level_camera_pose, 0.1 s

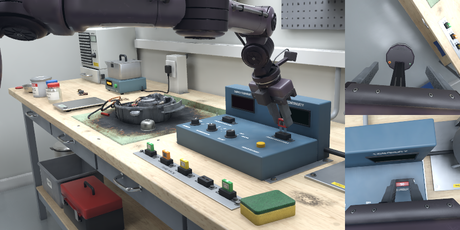R 274 296 1037, 35 91 23, 53 0 -85, 28. L -393 33 1059, 0 100 0, 97 0 -22, 110. Camera 1312, -1 25 97, 100 6 0
R568574509535591523553500415028 L402508515500600500597500478110

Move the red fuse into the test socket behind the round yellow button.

R568575509535591523553500415015
